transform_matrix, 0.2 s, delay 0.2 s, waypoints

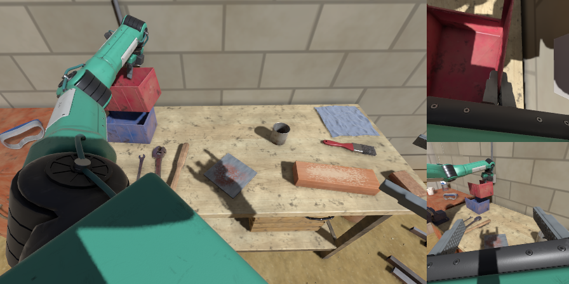R 481 -29 450, 11 99 -7, 98 -10 19, 110. L 464 908 262, -21 31 -93, 84 54 -1, 3. Camera 113 59 719, 49 48 -73, 69 -72 0
right matrix: -0.181 0.977 0.113 0.481 0.091 -0.097 0.991 -0.029 0.979 0.190 -0.072 0.450; gripper: 0.110
left matrix: -0.496 0.843 -0.207 0.464 0.783 0.537 0.313 0.908 0.375 -0.007 -0.927 0.262; gripper: 0.003

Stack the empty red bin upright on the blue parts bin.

right matrix: -0.182 0.977 0.113 0.481 0.090 -0.098 0.991 -0.030 0.979 0.190 -0.070 0.450
left matrix: -0.494 0.816 -0.301 0.424 0.725 0.577 0.376 0.924 0.481 -0.033 -0.876 0.245; gripper: 0.000
